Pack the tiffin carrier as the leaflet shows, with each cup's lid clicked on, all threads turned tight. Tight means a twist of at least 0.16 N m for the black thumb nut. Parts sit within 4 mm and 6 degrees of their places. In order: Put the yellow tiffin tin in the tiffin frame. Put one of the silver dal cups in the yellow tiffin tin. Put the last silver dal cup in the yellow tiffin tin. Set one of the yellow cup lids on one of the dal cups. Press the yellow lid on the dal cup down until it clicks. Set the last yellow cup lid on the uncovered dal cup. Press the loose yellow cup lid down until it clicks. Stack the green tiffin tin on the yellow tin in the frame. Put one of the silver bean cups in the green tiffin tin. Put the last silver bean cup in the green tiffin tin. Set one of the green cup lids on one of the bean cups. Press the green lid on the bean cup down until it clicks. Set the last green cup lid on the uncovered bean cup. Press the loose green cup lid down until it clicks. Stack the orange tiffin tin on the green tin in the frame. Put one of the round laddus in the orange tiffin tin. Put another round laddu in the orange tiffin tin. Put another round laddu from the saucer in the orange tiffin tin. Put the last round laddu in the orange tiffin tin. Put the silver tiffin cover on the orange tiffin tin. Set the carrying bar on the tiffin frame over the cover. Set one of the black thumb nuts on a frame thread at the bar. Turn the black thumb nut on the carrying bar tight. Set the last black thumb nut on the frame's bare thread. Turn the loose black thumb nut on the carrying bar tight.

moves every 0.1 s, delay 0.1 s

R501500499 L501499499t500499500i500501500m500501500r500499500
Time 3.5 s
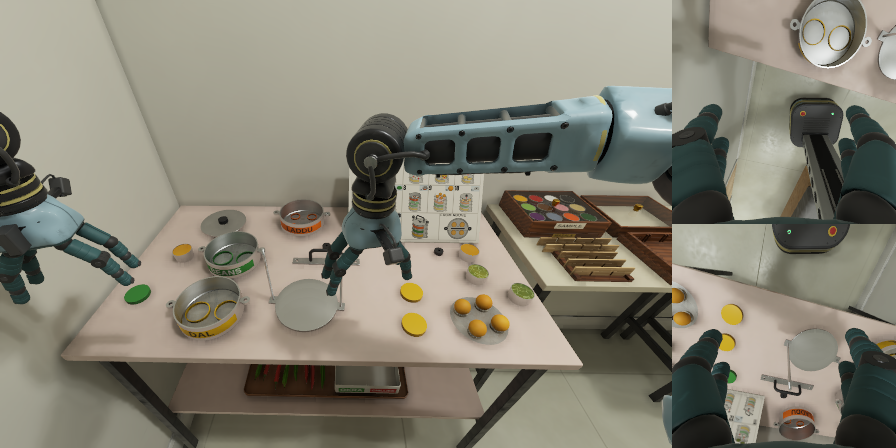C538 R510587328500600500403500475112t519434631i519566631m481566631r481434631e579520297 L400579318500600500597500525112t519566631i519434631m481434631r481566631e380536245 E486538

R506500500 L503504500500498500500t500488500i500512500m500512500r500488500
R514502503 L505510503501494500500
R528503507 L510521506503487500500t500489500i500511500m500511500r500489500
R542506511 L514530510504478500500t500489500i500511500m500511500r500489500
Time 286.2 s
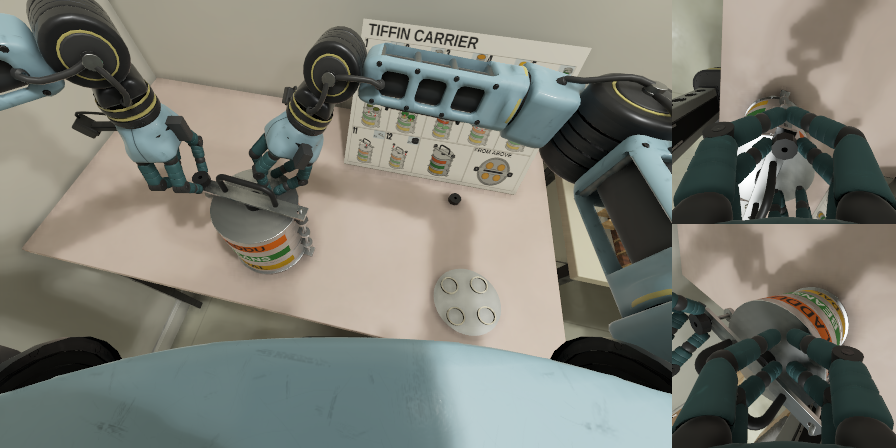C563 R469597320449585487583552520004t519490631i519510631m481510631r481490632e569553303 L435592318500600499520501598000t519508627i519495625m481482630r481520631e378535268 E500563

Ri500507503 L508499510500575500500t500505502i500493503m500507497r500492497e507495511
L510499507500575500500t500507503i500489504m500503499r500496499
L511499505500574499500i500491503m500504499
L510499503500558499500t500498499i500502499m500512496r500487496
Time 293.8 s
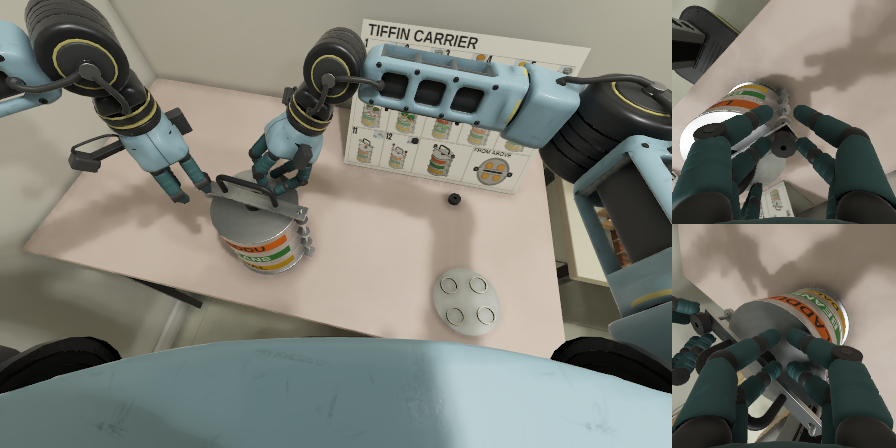C563 R469597320449585488583552520004t519490631i519510631m481510631r481490632e569553303 L436592315500600500452500588017t519516631i519483631m481479631r481520631e377534267 E500563

L498500511500572500500t500492496i500514494m500518494r500483494
L501499511501574500500t500491496i500515494m500519493r500482493
L503499511501574500500i500510496
L506499510501574500500t500498499
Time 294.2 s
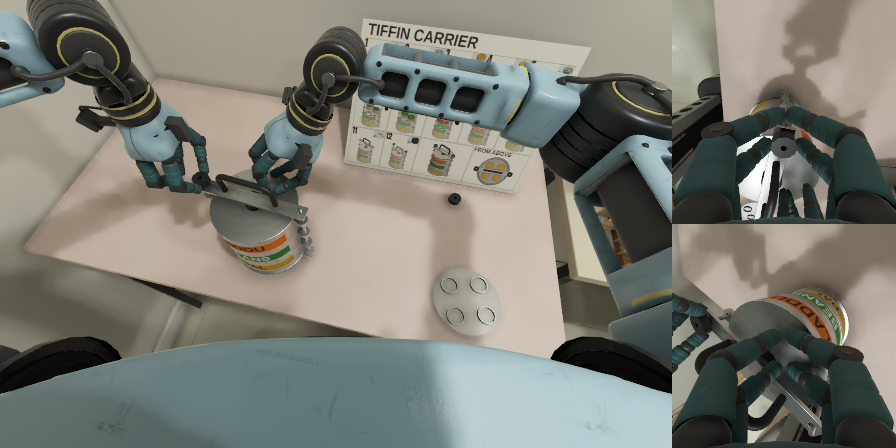C563 R469596320449585488583552520004t519490631i519510631m481510631r481490632e569553303 L436592319500600500531500595000t519508627i519495626m481481631r481519631e378534269 E500563

Ri500508503 L508499509500575500500t500502501i500497502m500512496r500488496e506499511
L510499507500575500500t500508503i500489504m500502499r500497499e507496511
L510499505500568500500m500503499r500496499
L508499502501547500500t500501500i500499500m500511496r500489496
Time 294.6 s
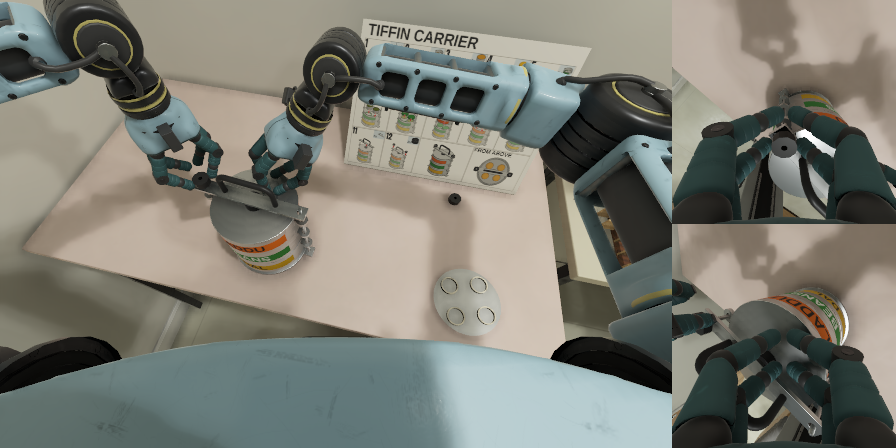C563 R469597320449585488583552520004t519490631i519510631m481510631r481490632e569553303 L438592322500600499591500542010t519514630i519488629m481480631r481520631e380533272 E500563

Lt500492497i500511496m500518493r500481493
Rm500510504 Li500512495m500518493
Li500508496m500518493r500482493
Lt500499499i500502498m500517493r500483493
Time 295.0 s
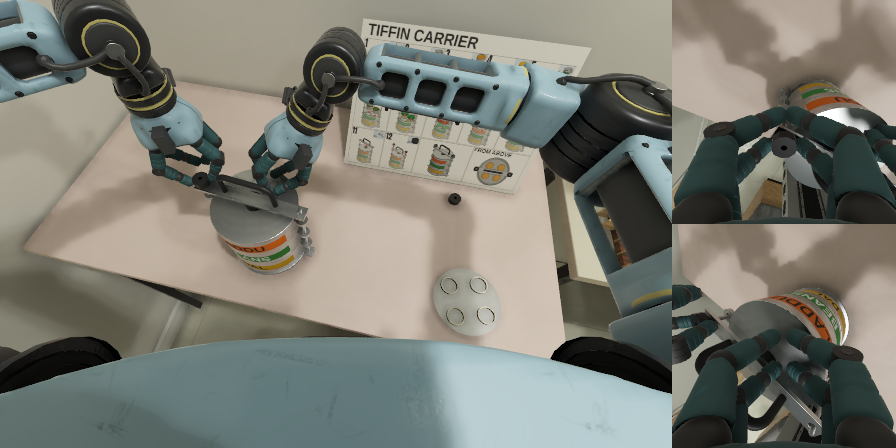C563 R469597320449585488583552520004t519490631i519510631m481510631r481490632e569553303 L439592322500600500598500521000t519509627i519496626m481481631r481519631e381533273 E500563

Lt500511503i500485505m500499500r500500501
Lt500516504i500480506m500493501r500506501
L500499499499498500500m500493500r500507500
Rm500511503 L497500498500483500500m500494500r500507499
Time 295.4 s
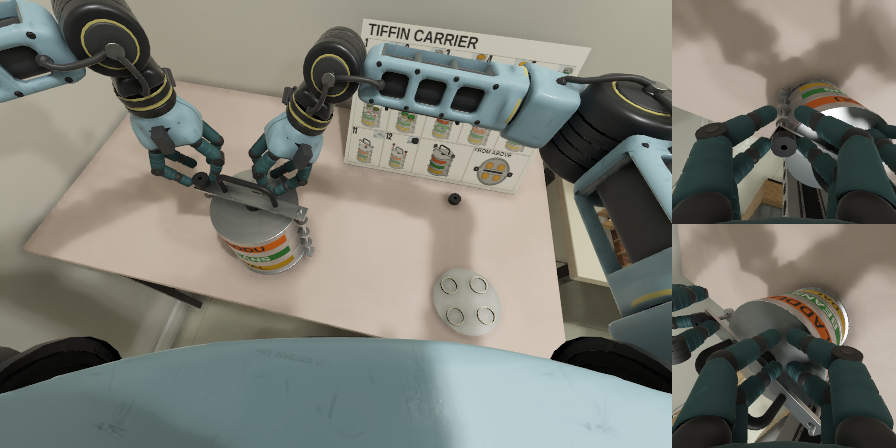C563 R469597320449585488583552520004t519490631i519510631m481510631r481490632e569553303 L439592322500600500598500522026t519522631i519480631m481477631r481523632e380533273 E500563

L494500497500461500500i500496500m500498500r500502499
L492500495500442500500
L492500492500432500500m500501500
L493499491500428500500e495499491
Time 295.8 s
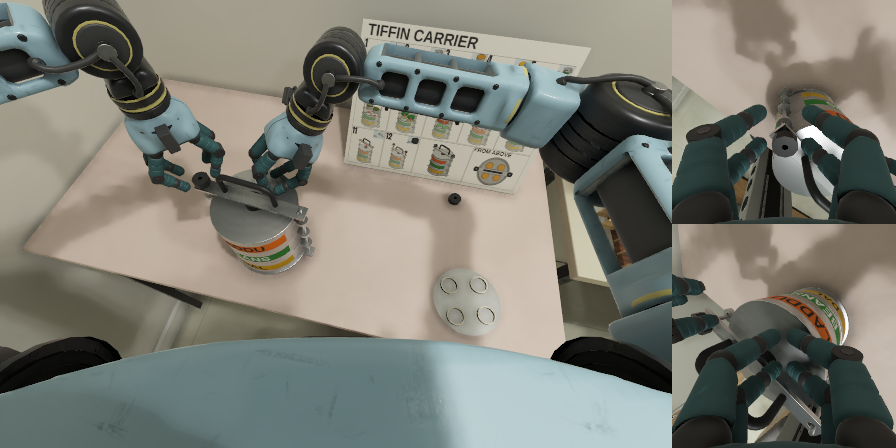C563 R469597320449585488583552520004t519490631i519510631m481510631r481490632e569553303 L437592321500600500573500568032t519524631i519476631m481475631r481526631e379534271 E500563

L495499489500427500500e495497490
L497499488500427500500
L499500488500426500500t500497500i500502500m500502500r500498500
L502500488499426500500t500494500i500505500m500505500r500491500
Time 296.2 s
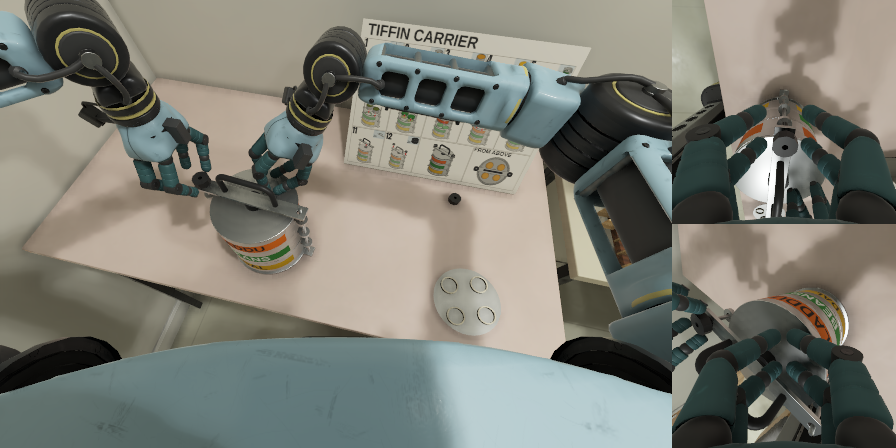C563 R469596320449585488583552520004t519490631i519510631m481510631r481490632e569553303 L435591317500600501500499600032t519524631i519476631m481475631r481525631e377534267 E500563

L505500489499427500500r500494501
L505500491499442500500t500494500i500505500m500505500
L504500494500464500500i500505500m500505500r500502500
L501500499500499500500t500499500i500501500m500501500r500498499
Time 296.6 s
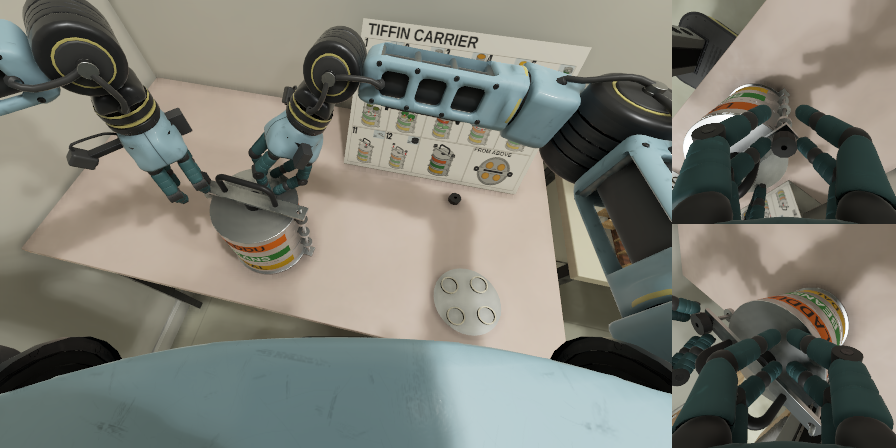C563 R469596320449585488583552520004t519490631i519510631m481510631r481490632e569553303 L436592314500600500437500578019t519517631i519482631m481480631r481521632e377534267 E500563

L498500504500533500500t500497498i500505498m500506498r500491497e501497501
L496500508500557500500t500492497i500511496m500512496r500484495
L497499511500569500500t500488495i500517492m500519492r500478492
L499499511500573500500t500491496i500514494
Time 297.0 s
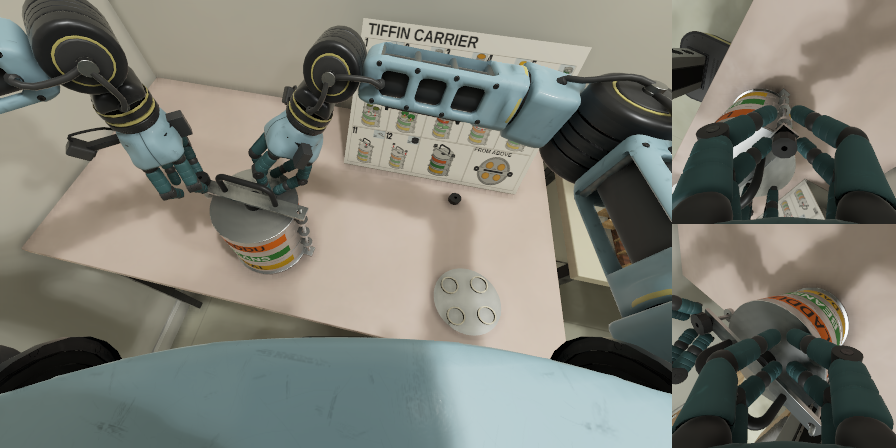C563 R469596320449585488583552520004t519490631i519510631m481510631r481490632e569553303 L435592316500600500479500598002t519509628i519491628m481481631r481519631e377534267 E500563

L502499511500575500500t500507502i500492503m500501500r500497500
L505499510500575500500t500509504i500489505m500503501r500497500e505499510
L507499510501575500500r500495500e507496511
L509500508501575500500m500505500
